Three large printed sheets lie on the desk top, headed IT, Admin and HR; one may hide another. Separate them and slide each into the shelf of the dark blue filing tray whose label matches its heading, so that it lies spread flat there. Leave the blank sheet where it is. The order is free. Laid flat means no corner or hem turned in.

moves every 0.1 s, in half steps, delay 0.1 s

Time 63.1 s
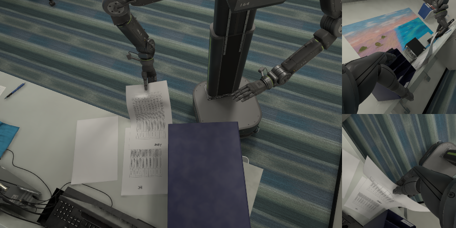C563 R446770425498531405502595531000t513534606i518544606m503540606r490538602l477540591e437661451 L554769404436569467561572532081t513511603i519393595m503389599r488393594l472404580e651717457

R542478550477484501500 L500514563499508502500
R560470532481486499500 L499514565499508504500
R577462514485488500500 L499514567497508505500
R590458500489490499500 L497514568497508505500
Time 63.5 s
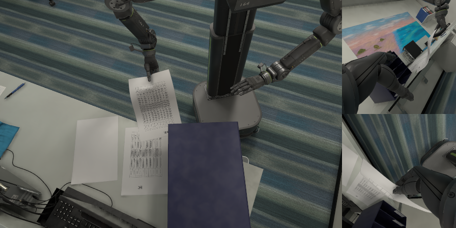C563 R452765434507517402500599517000t513534606i518544606m503540606r490538602l477540591e437664459 L554771414433568469561574529081t513511603i519393595m503389599r488393594l472404580e652717462

R598454493491490498500 L499516565499508502500
R602452490491490498500 L498514561499508502500
R603452490491490498500e501504496 L499512552
R603452490492490500500e502510493 L500510542499504502500
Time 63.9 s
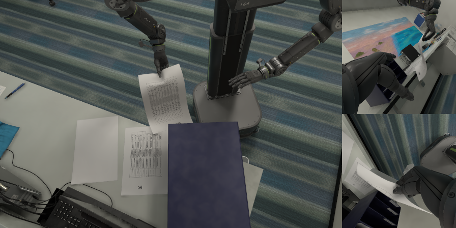C563 R467758433512512401499599512000t513534606i518544606m503540606r490538602l477540591e437663459 L553773424431566471561575525081t513511603i519393595m503389599r488393594l472404580e652718466

R602452486492490500500e503514489 L500506529
R599454483494490500500e503516489 L502502514501502502500
R594456474496490499500e504518484 L502500506
R590458465498490499500e502516480
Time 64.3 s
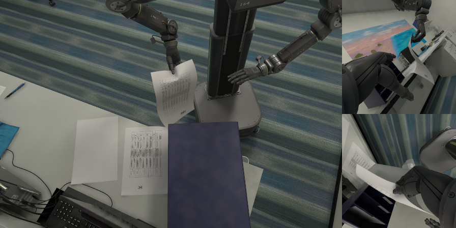C563 R481752431516509402499600509000t513534606i518544606m503540606r490538602l477540591e437665457 L553774429430565472561576524081t513511603i519393595m503389599r488393594l472404580e652718468

R585460456500488500500
R580462447504488501500
R576464442506488500500
R574464440506488500500 L501500502
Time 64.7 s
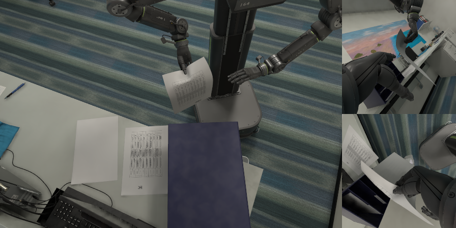C563 R497745424522509403498600509000t513534606i518544606m503540606r490538602l477540591e438668454 L553774429430565472561576525081t513511603i519393595m503389599r488393594l472404580e652718468

R562470450504490501500
R542480466
hold
hold
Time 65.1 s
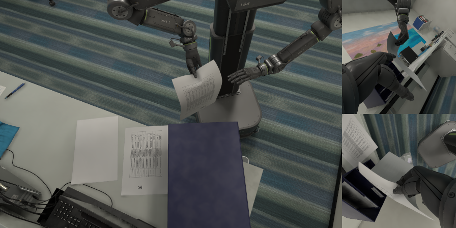C563 R505741417526512404497599512000t513534606i518544606m503540606r490538602l477540591e438669453 L553774429430565472561576525081t513511603i519393595m503389599r488393594l472404580e652718468

hold
hold
hold
hold
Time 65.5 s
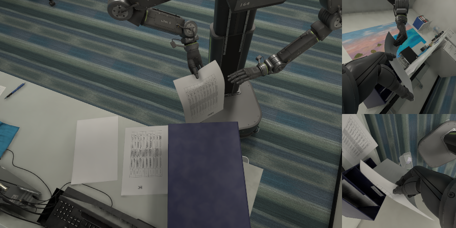C563 R506741416527512404497599512000t513534606i518544606m503540606r490538602l477540591e438670453 L553774429430565472561576525081t513511603i519393595m503389599r488393594l472404580e652718468

hold
R500500500
hold
hold
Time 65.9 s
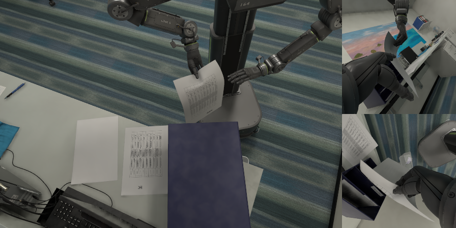C563 R506741416527512404497599512000t513534606i518544606m503540606r490538602l477540591e438670453 L553774429430565472561576525081t513511603i519393595m503389599r488393594l472404580e652718468

hold
hold
hold
hold
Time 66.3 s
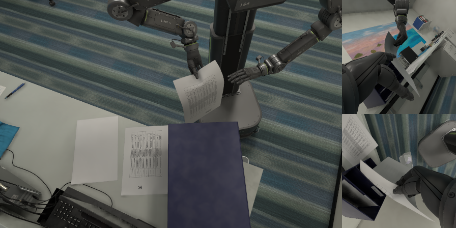C563 R506741416527512404497599512000t513534606i518544606m503540606r490538602l477540591e438670453 L553774429430565472561576525081t513511603i519393595m503389599r488393594l472404580e652718468

hold
hold
hold
hold
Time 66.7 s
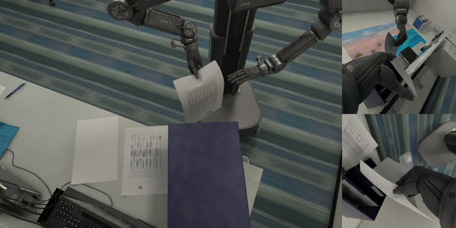C563 R506741416527512404497599512000t513534606i518544606m503540606r490538602l477540591e438670453 L553774429430565472561576525081t513511603i519393595m503389599r488393594l472404580e652718468

hold
hold
hold
hold
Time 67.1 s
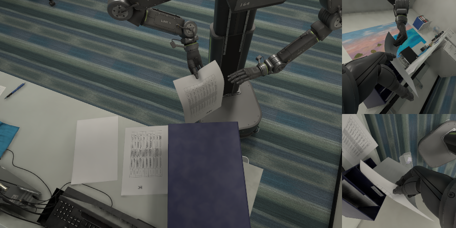C563 R506741416527512404497599512000t513534606i518544606m503540606r490538602l477540591e438670453 L553774429430565472561576525081t513511603i519393595m503389599r488393594l472404580e652718468

L492500509
L479498521
L460498533
L440498537
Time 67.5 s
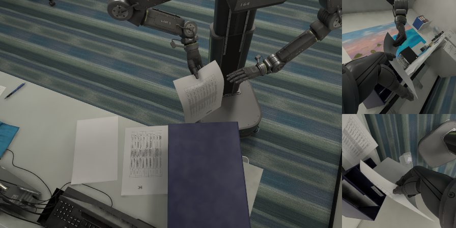C563 R506741415527512404497599512000t513534606i518544606m503540606r490538602l477540591e438670453 L551774431430565472561576525081t513511603i519393595m503389599r488393594l472404580e651719469

L412498520
L389498498
L372496476
L364498464
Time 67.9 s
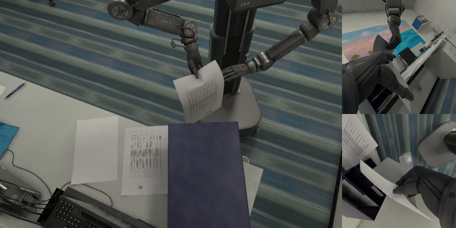C563 R506741416527512404497599512000t513534606i518544606m503540606r490538602l477540591e438670453 L538774433429565472561576524081t513511603i519393595m503389599r488393594l472404580e643722471

L361496456
L367496452
L384492447
L408490444
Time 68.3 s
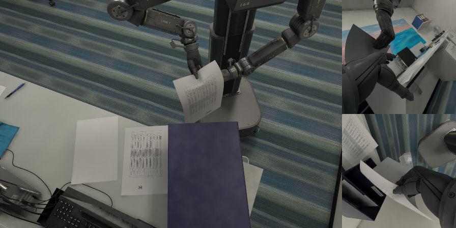C563 R506741415527512404497599512000t513534606i518544606m503540606r490538602l477540591e438670453 L516774426429565472560576524081t513511603i519393595m503389599r488393594l472404580e624726465

R502500506 L444488438
R501500510 L475486430
R498502520498502501500 L496484426
R497502530496502499500 L507482425
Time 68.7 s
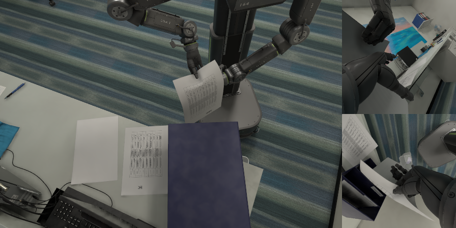C563 R506741416527512404497599512000t513534606i518544606m503540606r490538602l477540591e438670453 L507772416429565473561576524081t513511603i519393595m503389599r488393594l472404580e612725457

R491504540496504499500 L507480427
R490504549493504498500 L509480433
R487504554 L509478439
R487504554493504498500 L511476447
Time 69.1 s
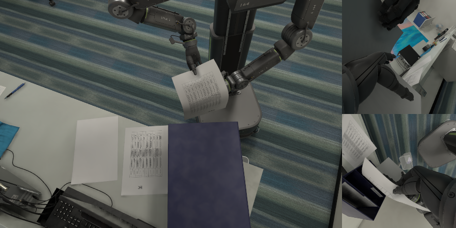C563 R504742422525509404498600509000t513534606i518544606m503540606r490538602l477540591e438670456 L507770405430565473561576524081t513511603i519393595m503389599r488393594l472404580e612723449

R490504555494506500500 L511474455
R490504555494506500500 L512472463
R490504555494506500500 L511470467
R488504556493504498500 L510470470
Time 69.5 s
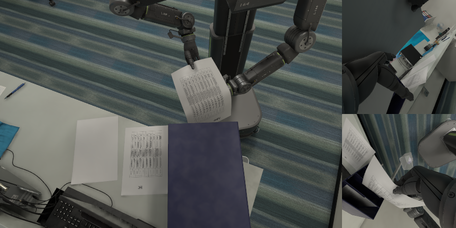C563 R502742430522506403499600506000t513534606i518544606m503540606r490538602l477540591e439671460 L509766397430565473561576524081t513511603i519393595m503389599r488393594l472404580e613721443

R487504554493504498500 L510470472
R487504554493504498500 L508470472
R488504550 L510470472
R490504545496504499500 L510470472
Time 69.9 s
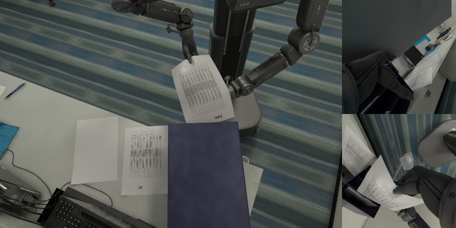C563 R499743439520502402500600502000t513534606i518544606m503540606r490538602l477540591e439672465 L510761392430565473561576525081t513511603i519393595m503389599r488393594l472404580e615720439

R494504535 L510474476
R497502526 L507478481
R498500515498502501500
hold
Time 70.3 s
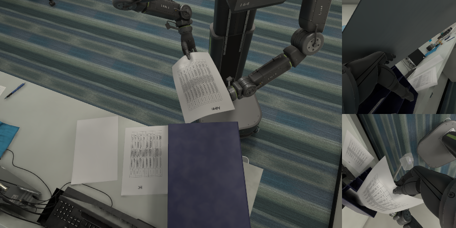C563 R498743444519500402500600501000t513534606i518544606m503540606r490538602l477540591e440673468 L511757388430565472561576525081t513511603i519393595m503389599r488393594l472404580e618718436

hold
hold
hold
hold
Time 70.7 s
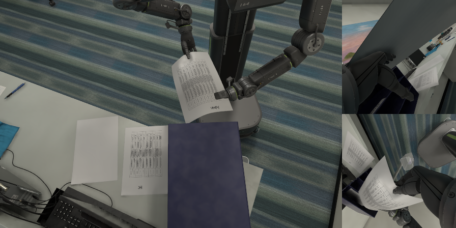C563 R498743445518500402500600500000t513534606i518544606m503540606r490538602l477540591e440673469 L511757388430565472561576525081t513511603i519393595m503389599r488393594l472404580e618718436

hold
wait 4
L509500503497500505500
L519500507495500510500
L526502511494500514500e512504511
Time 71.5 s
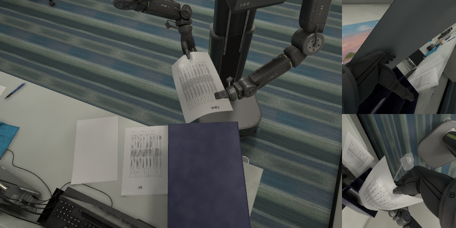C563 R498743444518500402500600500000t513534606i518544606m503540606r490538602l477540591e440673469 L512757388429565472560576524081t513511603i519393595m503389599r488393594l472404580e618718436

L529502512493500517500e512504511
L529504512493500519500
L526504511493500519500
L519502509
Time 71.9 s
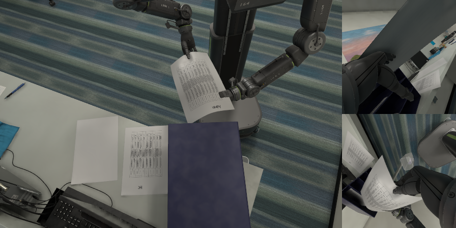C563 R498743445518500402500600500000t513534606i518544606m503540606r490538602l477540591e440673469 L516757390424557470553582521081t513511603i519393595m503389599r488393594l472404580e620719438

hold
hold
hold
hold
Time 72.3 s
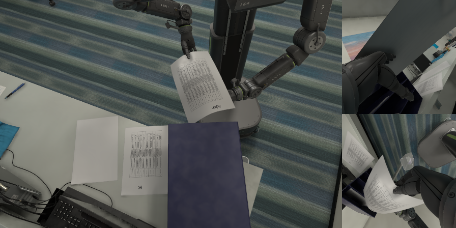C563 R498743444518500402500600500000t513534606i518544606m503540606r490538602l477540591e440673469 L517757390421553469549585520081t513511603i519393595m503389599r488393594l472404580e620719439

hold
hold
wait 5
L493498498499500498500
L484498494501500496500
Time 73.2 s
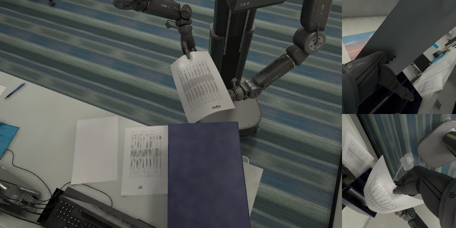C563 R498743444518500402500600500000t513534606i518544606m503540606r490538602l477540591e440673469 L517757390421553469549585520081t513511603i519393595m503389599r488393594l472404580e620719439

L476496490502500493500
L472496490502500493500
L474496489504500493500
L474496491502500493500
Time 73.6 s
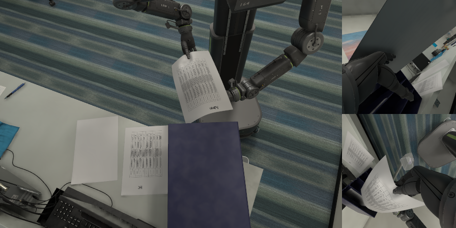C563 R498743444518500402500600500000t513534606i518544606m503540606r490538602l477540591e440673469 L513757389423556470552583521081t513511603i519393595m503389599r488393594l472404580e617718437

hold
L491498497
hold
hold
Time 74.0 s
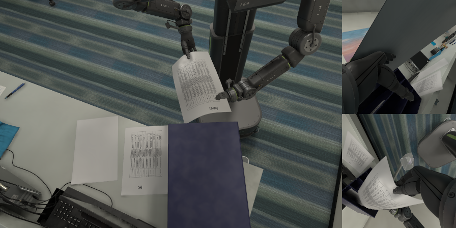C563 R498743444518500402500600500000t513534606i518544606m503540606r490538602l477540591e440673469 L511757388424558470554581521081t513511603i519393595m503389599r488393594l472404580e615718436

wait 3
R502504501 L502504501
R502518501e499520496 L502518501e500518500
R502538501e499538496 L501538502e500536500
R501556502e499556498 L501556502e498554499
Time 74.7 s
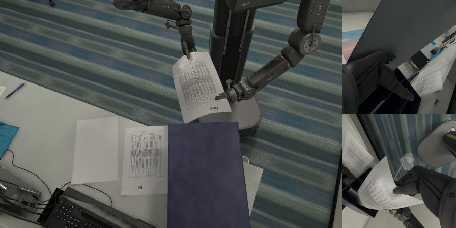C563 R498745444518500402500600500000t513534606i518544606m503540606r490538602l477540591e441675469 L511759388424558470554581521081t513511603i519393595m503389599r488393594l472404580e614719436

R501566502e501564502 L501566502e496560499
R501568502e501564502 L502568501e496560501
R502562501e500560500 L502562501e498560501
R502548501e496554495 L502548501e506558500
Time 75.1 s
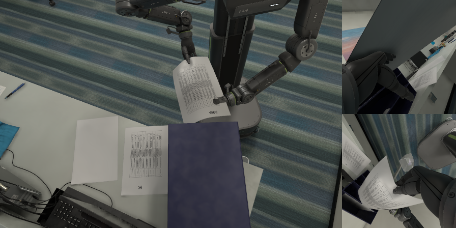C563 R498754444518500402500600500000t513534606i518544606m503540606r490538602l477540591e441683469 L511767388424558470554581521081t513511603i519393595m503389599r488393594l472404580e614727436

L502528501e508542500
hold
hold
hold
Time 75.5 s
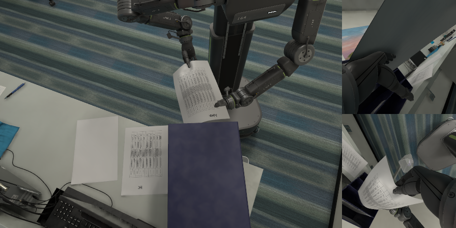C563 R498760444518500402500600500000t513534606i518544606m503540606r490538602l477540591e440689468 L511774388424558470554581521081t513511603i519393595m503389599r488393594l472404580e615734436

L501500502
hold
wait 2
R491502490 L493494490
R482502480 L484488480500498500500
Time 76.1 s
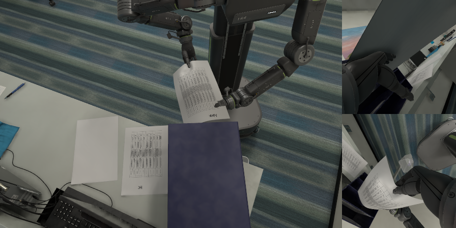C563 R498760444518500402500600500000t513534606i518544606m503540606r490538602l477540591e440689468 L511774388424558470554581521081t513511603i519393595m503389599r488393594l472404580e615734436

R470502471500498500500 L474486470
R467502468 L471488467
R467500468 L471492465500498500500
R471500467498498501500 L473496466
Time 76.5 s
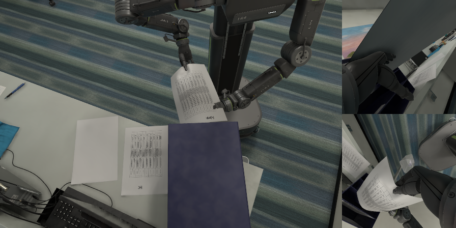C563 R494760440519500402500600500000t513534606i518544606m503540606r490538602l477540591e439687464 L507772383425558470554581522081t513511603i519393595m503389599r488393594l472404580e611733433

R484500469498502501500 L488506474
R499500469498504501500 L503512482
R512498471500506500500 L517512488494504495500
R517498472500508500500 L526506488491510492500
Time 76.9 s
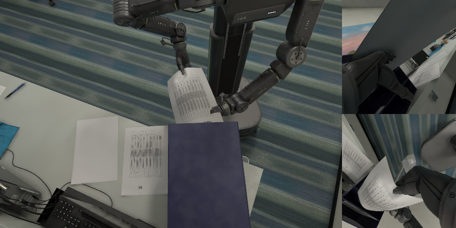C563 R491761434518500402500600500000t513534606i518544606m503540606r490538602l477540591e438685460 L505773379425558469554581522081t513511603i519393595m503389599r488393594l472404580e605730430

R521498473500508500500 L531498486486514489500
R520500471500508500500 L533496486486516488500
R520500471500508500500 L533494486483516486500
R519498471500508500500 L531494486486516488500
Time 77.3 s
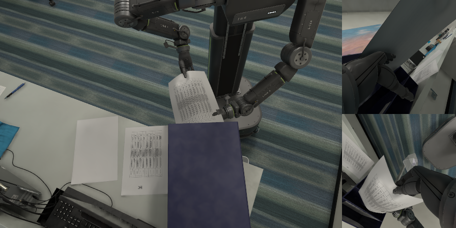C563 R494761430514500401500600500000t513534606i518544606m503540606r490538602l477540591e439687460 L509773377426560471560579513081t513511603i519393595m503389599r488393594l472404580e608728427

R519498471500510500500 L524496491489512491500
R517498474 L513496496
R513498481500506500500
hold
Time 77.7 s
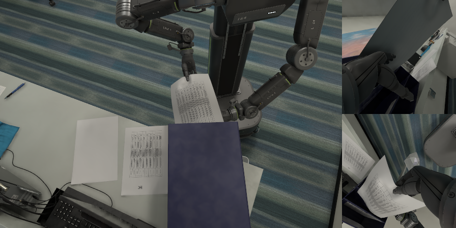C563 R496760425509500400500600500000t513534606i518544606m503540606r490538602l477540591e440690462 L513773375427562471564577504081t513511603i519393595m503389599r488393594l472404580e611725422

hold
R502500501
hold
hold
hold
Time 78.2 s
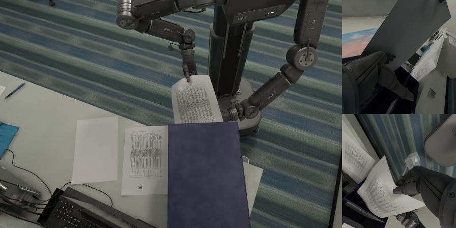C563 R497761424508500400500600500000t513534606i518544606m503540606r490538602l477540591e440690462 L513773375427563472564577504081t513511603i519393595m503389599r488393594l472404580e611725422

hold
R505498490500502500500 L516508510
R508496479 L529518519
R511496467501504502500 L542528527
R514496462 L547530530
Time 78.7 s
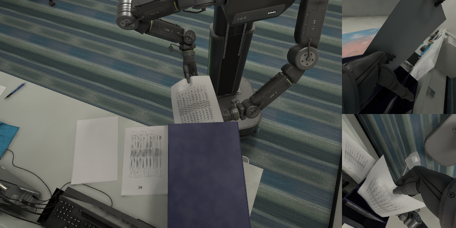C563 R497760422507500400500600500000t513534606i518544606m503540606r490538602l477540591e440691461 L516775377427563471564577504081t513511603i519393595m503389599r488393594l472404580e614726424

R514496462500504500500 L557530535502496499500
R514496462 L567530542504492499500
R512496463500504500500 L588524555510486499500
R513496461500504500500 L605522564514482498500
